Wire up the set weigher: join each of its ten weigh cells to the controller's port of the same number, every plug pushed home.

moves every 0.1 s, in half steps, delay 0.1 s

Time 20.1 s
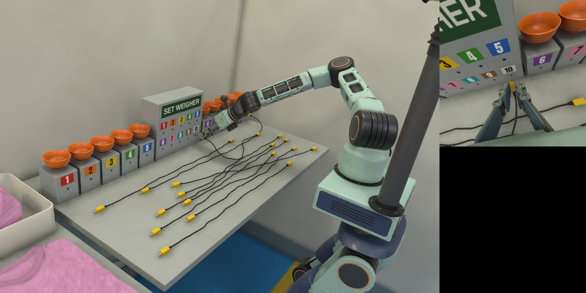C525 R501657613443571540558500582013e620569582

hold
R495502505
R492506510500502500500
R490506511
R488502509
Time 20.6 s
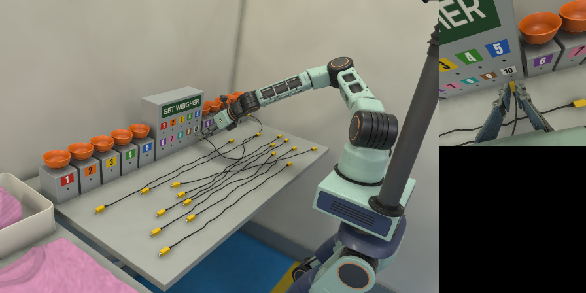C525 R500658614443571541558500581013e619570582

R486498510
R484500510
R477500516502500501500
R472500520
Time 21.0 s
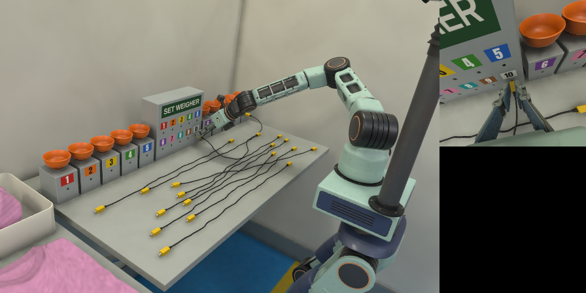C525 R497658616443571541558500581013e616570582

R473500517
R477500516
R488500509
R497500503503500503500
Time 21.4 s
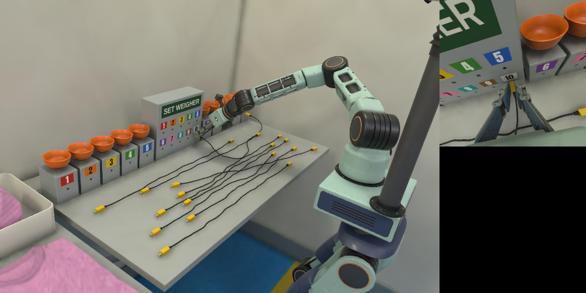C525 R496658616444572541559500581013e613570581

R499500502
hold
hold
R497500503500500502515
